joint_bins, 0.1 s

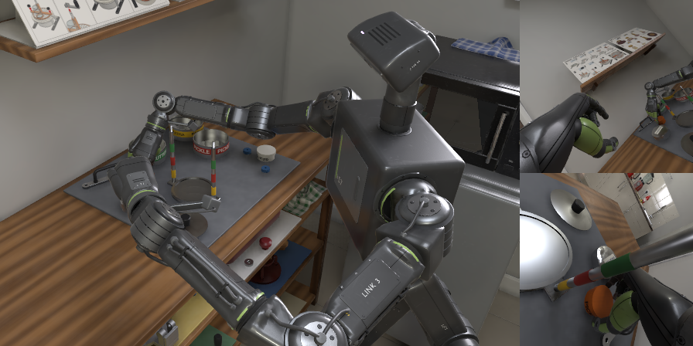R joints 42 48 -15 55 82 -80 -90, 551 -471 44, 24 -10 -97, 39 92 0, 41, tips 15 8 125, 15 85 126, 6 44 74, -10 40 66, -22 39 60. L joints 78 40 -62 90 128 -39 -45, 542 10 342, 18 -68 -71, -19 68 -71, 23, tips 15 -20 125, 15 -74 125, 6 -43 74, -9 -40 66, -21 -39 60. Torso joints 442. Base. Camera 478 849 933, -17 -81 -56, -98 18 5

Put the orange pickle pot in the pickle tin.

129 127 128 126 128 128 127 62 128 131 128 128 129 128 128 128 128 128 128 128 128 128 128 128 128 128 128 128 128 128 62 128 128 128 128 128 128 128 128 128 128 128 128 128 128 128 128 128 128 128
